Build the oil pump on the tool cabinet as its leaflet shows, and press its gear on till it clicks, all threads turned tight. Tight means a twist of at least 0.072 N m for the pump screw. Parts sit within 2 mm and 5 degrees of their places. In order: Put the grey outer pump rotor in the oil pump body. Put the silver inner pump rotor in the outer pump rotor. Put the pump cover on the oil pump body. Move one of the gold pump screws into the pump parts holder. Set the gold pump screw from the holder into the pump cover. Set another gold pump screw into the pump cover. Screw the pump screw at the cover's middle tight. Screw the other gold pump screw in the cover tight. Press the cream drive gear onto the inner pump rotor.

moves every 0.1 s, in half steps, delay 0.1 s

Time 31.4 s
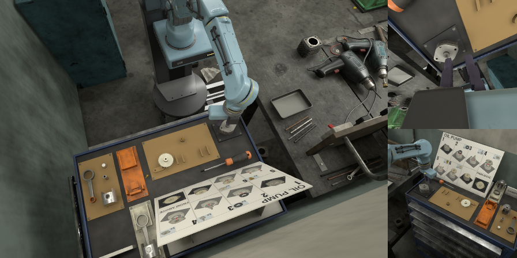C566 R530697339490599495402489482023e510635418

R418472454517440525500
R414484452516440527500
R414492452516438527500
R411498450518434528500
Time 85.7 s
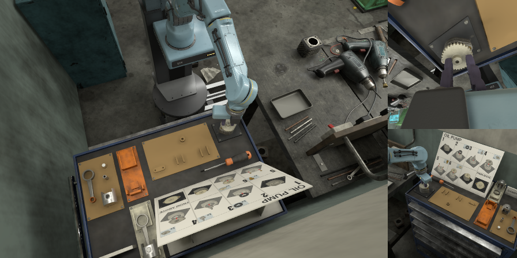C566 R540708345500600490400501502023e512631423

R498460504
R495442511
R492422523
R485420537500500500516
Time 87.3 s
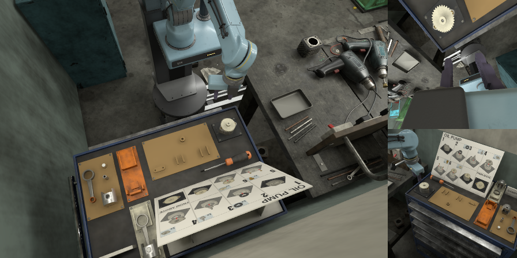C566 R535683359500599490400501502039e507616440

hold
hold
hold
hold
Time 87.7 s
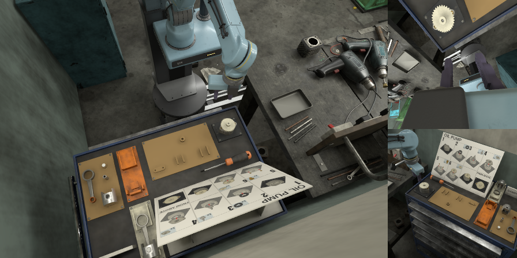C566 R535683359500599490400501502039e507616440

done
